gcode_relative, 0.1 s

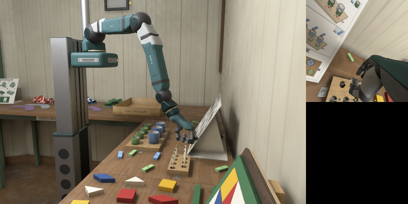R 566 -298 95, 0 0 -100, 85 -53 0, 6, tips 18 31 106, 18 62 107, 6 43 74. Base. Camera 534 -1296 456, -11 98 -17, 99 11 0

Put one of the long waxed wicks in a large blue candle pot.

G91 G1 X-0.2 Y0.2 Z-5.2 A0.0 B0.0 C0.0 S6.7
